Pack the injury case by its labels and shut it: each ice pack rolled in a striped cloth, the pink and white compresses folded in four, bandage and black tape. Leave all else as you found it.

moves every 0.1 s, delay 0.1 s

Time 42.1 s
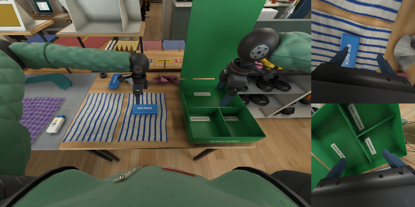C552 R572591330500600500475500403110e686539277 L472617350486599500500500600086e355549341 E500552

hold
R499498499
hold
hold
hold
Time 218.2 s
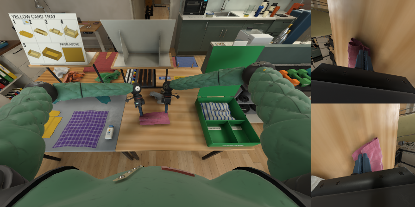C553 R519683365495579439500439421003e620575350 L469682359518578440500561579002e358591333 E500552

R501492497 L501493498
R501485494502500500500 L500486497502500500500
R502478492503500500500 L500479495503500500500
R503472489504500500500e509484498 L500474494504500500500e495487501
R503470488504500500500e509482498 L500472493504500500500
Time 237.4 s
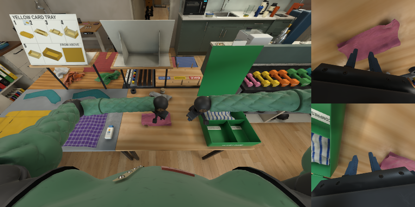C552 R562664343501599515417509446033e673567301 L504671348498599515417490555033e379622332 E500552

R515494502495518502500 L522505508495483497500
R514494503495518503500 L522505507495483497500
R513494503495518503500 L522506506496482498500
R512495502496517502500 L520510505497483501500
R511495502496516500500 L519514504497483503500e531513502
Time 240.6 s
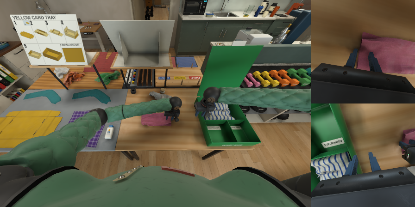C552 R574660346500600500400500500033e679563291 L524690355491600500400491500034e406640329 E500552

hold
hold
hold
hold
L494500499500500501490
L492500499
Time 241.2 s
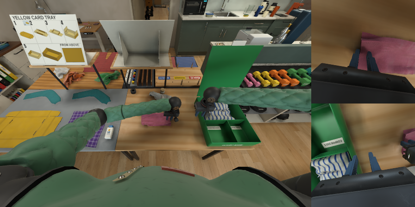C552 R574660346500600500400500500033e679563290 L524690354492600500400492500014e405640328 E500552

L494500500500500500497
hold
hold
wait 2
L499499499
L499499499500500500504
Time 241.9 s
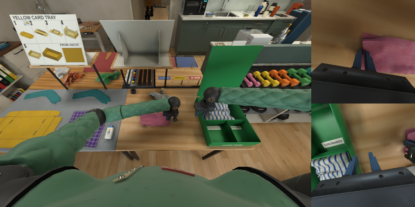C552 R574660346500600500400500500033e679563290 L522690355491600500400491500010e403640328 E500552

hold
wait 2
L499499499500500500497
hold
L499496499500500497500
L498493500501500495500
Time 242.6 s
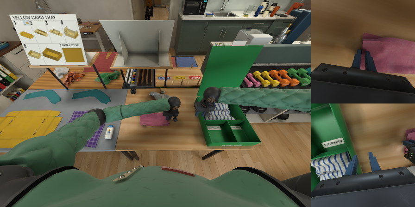C552 R574660346500600500400500500033e679563290 L522690354491600500400491500011e404640328 E500552

L498493499501500496500
L499496498500500498500
hold
L499499500
hold
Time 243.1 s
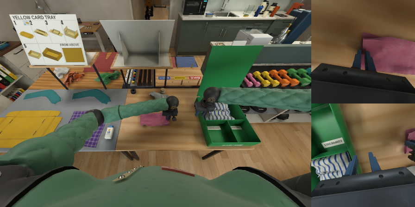C552 R575660346500600500400500500033e679563290 L522688354496600500400496500011e401640327 E500552

hold
hold
L497499499500500500522
L495500499
L495502499
L497504499
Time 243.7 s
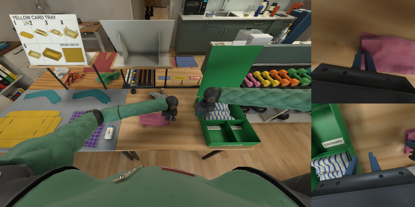C552 R574660346500600500400500500033e679563290 L521688355496600500400496500011e400640327 E500552

L499504499
L500503499
hold
L499501499
hold
hold
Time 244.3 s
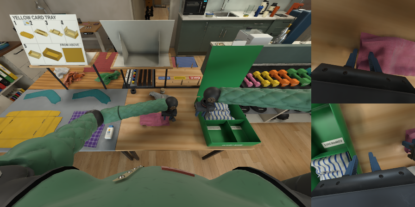C552 R575660346500600500400500500033e679563290 L521690355496600500400496500033e400641326 E500552

L497501499500500499489
L494501499
hold
L497501498500500500497
hold
hold
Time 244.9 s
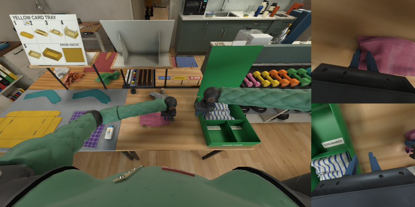C552 R575660346500600500400500500033e679563291 L519690355496600500400496500020e399641326 E500552

hold
hold
L497501499500500499490
L494501499
hold
hold
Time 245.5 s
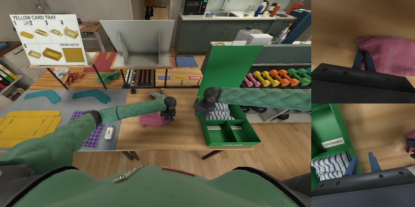C552 R574660346500600500400500500033e679563290 L518690355497600500400497500010e397641325 E500552

hold
L498502499500500500495
L497502499500500500495
L496502498
hold
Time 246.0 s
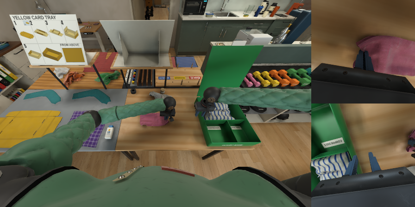C552 R574660346500600500400500500033e679563290 L518690355497600500400497500003e397641325 E500552

hold
L498502499
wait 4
L497497499
L497492499500500498500
L496485499500500496500
L495480499500500495500
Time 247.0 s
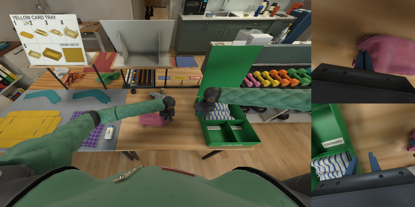C552 R574660346500600500400500500033e679563290 L517689355498600500400498500003e395640325 E500552

L494479499500500495500e490493501
L493479499500500494500e488493501
L491481499500500494500
L490482498500500494500
L488482499500500494500
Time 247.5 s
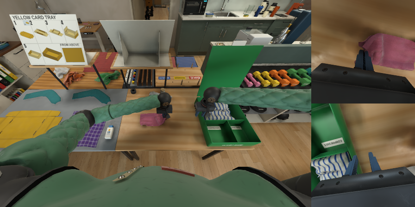C552 R575660346500600500400500500033e679563290 L513678354509600500400509500003e386637323 E500552

L487483499500500494500
L486485499500500495500
L484486499500500495500
L483488499500500494500
L482490499500500494500
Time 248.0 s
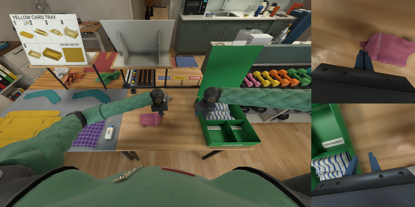C552 R575660346500600500400500500033e679563290 L507671354517598500402517500003e378636320 E500552

L481492499500500494500
L481493500500500494500
L482495499500500495500
L484496499500500496500
L488498499500500497500
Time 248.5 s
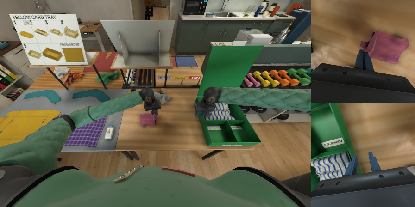C552 R575660346500600500400500500033e680563290 L498667355528596500404528500003e366633312 E500552

L491499499500500498500
L495499499500500498500
hold
hold
hold
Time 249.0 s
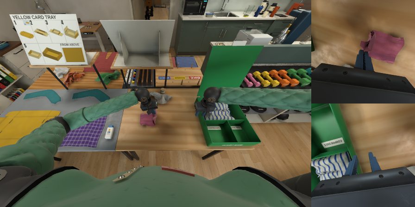C552 R575660346500600500400500500033e680563290 L495667355531595500405531500003e361633309 E500552

L496499499500500499500
L491499499500500498500
L486500499500500497500
L484501498500500495500
L483503498500500495500e482494486
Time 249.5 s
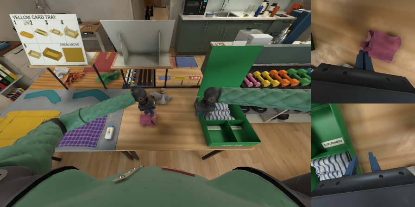C552 R575660346500600500400500500033e680563290 L491667355534594500406534500003e358632306 E500552

L483504499500500495500
L483505500500500495500
L484507499500500495500
L486507499500500495500
L486509499500500495500
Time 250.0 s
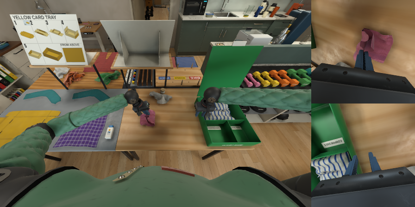C552 R575660346500600500400500500033e680563290 L482671355544590500410544500003e347629296 E500552

L486510499500500495500
L487511499500500495500
L489512499500500495500
L490512499500500495500
L491511499501500495500
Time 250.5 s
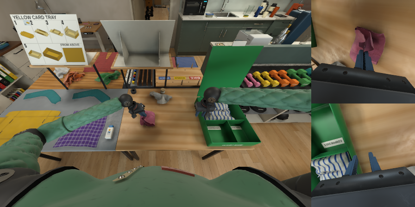C552 R575660346500600500400500500033e680563290 L477677355551586500414551500003e342628289 E500552

L492511499501500496500
L495508499500500497500
L497505499
L498502499
hold
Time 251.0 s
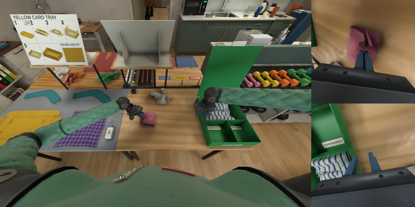C552 R575660346500600500400500500033e680563290 L474682355555583500417555500003e339629284 E500552

hold
hold
L495501499500500495500
L491503499500500492500
L489503498500500492500
L492502498500500494500
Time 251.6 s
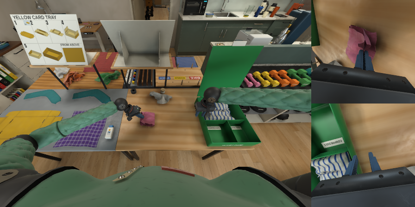C552 R575660346500600500400500500033e680563290 L472683354561579500421561500003e337628281 E500552

L495501499500499496500
hold
hold
hold
hold
hold
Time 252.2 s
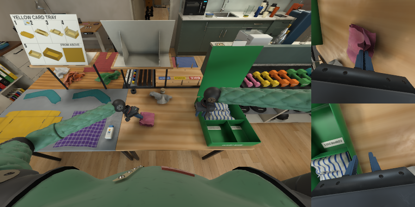C552 R575660346500600500400500500033e680563290 L470683354565576500424565500003e335627278 E500552

L500499498
hold
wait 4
L499499499500501500515
hold
hold
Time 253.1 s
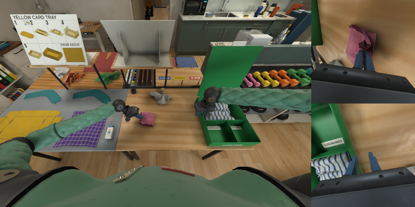C552 R575660346500600500400500500033e680563290 L470683354564576500424564500017e335627278 E500552

hold
L498497499
L494495499
L490493499
L486491499
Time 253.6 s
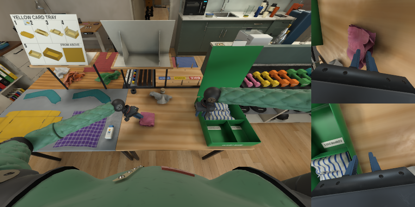C552 R575660346500600500400500500033e680563290 L469682354564576500424564500018e334626277 E500552

L483489499500500501500
L482488499500500503500
L484487499500500504500
L485486499501500505500
L485485500501500505500
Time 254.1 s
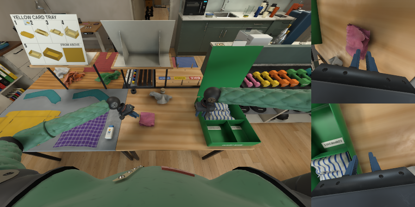C552 R575660346500600500400500500033e680563290 L461677354561579500421561500018e330620276 E500552

L486485500500500505500
L488485499500500504500
L490486499500500503500
L493488499500500503500
L495490499
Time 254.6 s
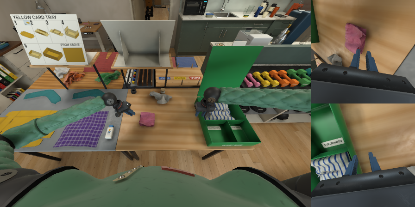C552 R575660346500600500400500500033e680563290 L454670354555584500416555500018e326614276 E500552

L497493499500500501500
hold
hold
hold
R490499500500500500505
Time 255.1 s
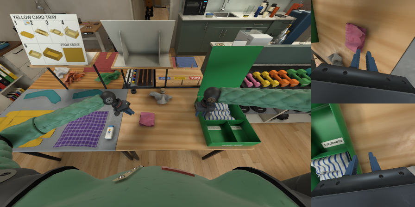C552 R575660346500600500400500500033e680563290 L453668354554584500416554500018e325612276 E500552

R479499501
R467500502
R459500502
R456501503500500501500e472510543
R456502503e471509542 Le501499505
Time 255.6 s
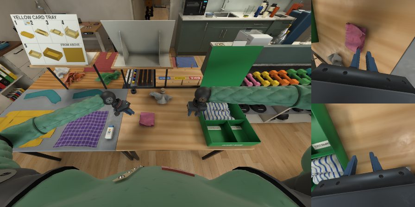C552 R561661347500600500400500500038e674566302 L453668354554584500416554500018e325613276 E500552

R457502502e469512540
R457502502e468514538
R457504502e466512538
R457504503500500501500e465512536
R456505503e464514534
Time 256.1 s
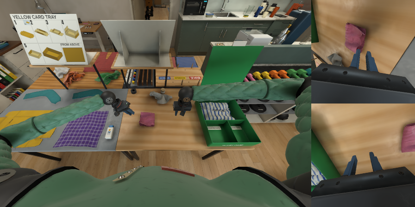C552 R538663349499600500400499500038e658572322 L454668354554584500416554500018e325611276 E500552

R457505503501500501500e464514531
R458506503501500502500e464514528
R458507503e464515526
R459508503e462516525
R459510504500500502500e462514523
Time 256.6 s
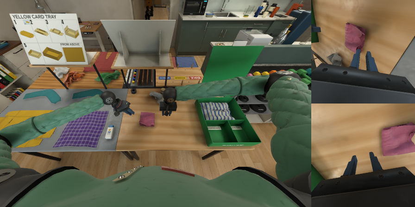C552 R515667351497600500400497500038e640579337 L454668354554584500416554500018e325611276 E500552

R460514503
R462516502
R469519501500500501500
R478521501
R486518500501500501500
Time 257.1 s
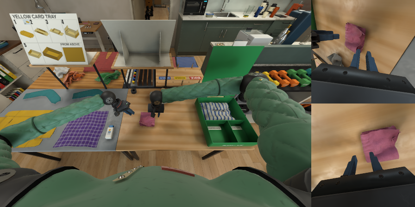C552 R496676353495600499400495500038e621588347 L454668354554584500416554500018e326611276 E500552

R492513499
R497506500
hold
R501499499
hold
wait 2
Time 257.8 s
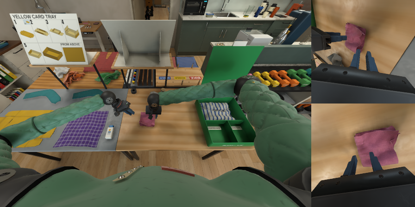C552 R493681353495600500400495500038e617592348 L454668354554584500416554500018e326611276 E500552

R502499499
R503499498
hold
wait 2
R501502500
R501506500e496502501
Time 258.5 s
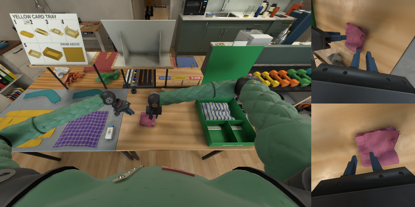C552 R493681353495600500400495500038e617592347 L454668354554584500416554500018e326611276 E500552

R501511499e496504501
R502513498
R502513498
R501511500
R501508500
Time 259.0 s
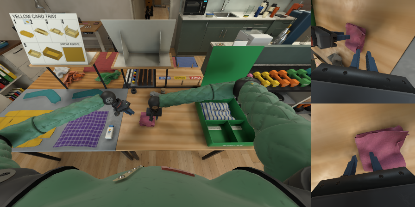C552 R494687353495600500400495500038e617595347 L454668354554584500416554500018e326611276 E500552

R501505499
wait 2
R501500499
hold
R500500499500500500487
R498500499
R495500499
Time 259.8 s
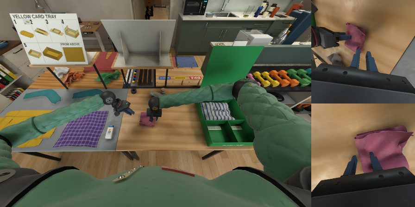C552 R493690353495600500400495500038e616596346 L454668354554584500416554500018e326611276 E500552

hold
hold
hold
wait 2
R498500498500500500490
R495500498500500500490
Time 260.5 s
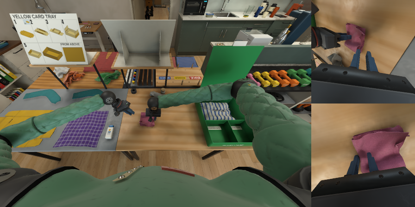C552 R492689353495600500400495500025e615597347 L454668354554584500416554500018e325611276 E500552

R496500499500500500490
hold
R500501499500500500497
hold
R501501499
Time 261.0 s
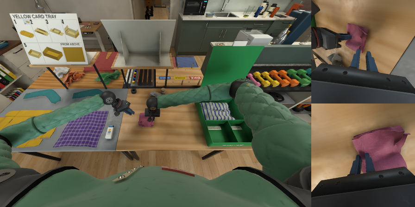C552 R490689353495600500400495500014e613597347 L454668354554584500416554500018e326611276 E500552

hold
hold
R500501499500500500493
R499501499500500500493
R498502499
R498501499
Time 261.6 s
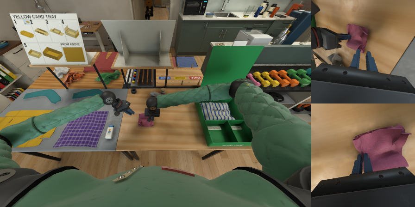C552 R490689353495600500400495500007e613597348 L454668354554584500416554500018e326611276 E500552

hold
hold
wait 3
R499494499
R497485499e496492505
R496475498500500500495e496486507
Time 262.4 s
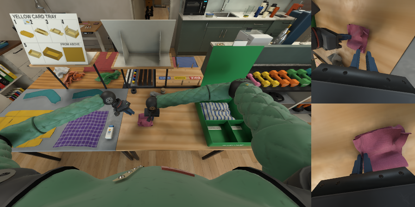C552 R489688353495600500400495500005e613597348 L454668354554584500416554500018e326611276 E500552

R498467498
R501463498499500500500
R505464498498500499500
R508464498498500499500e505480504
R510466497498500499500
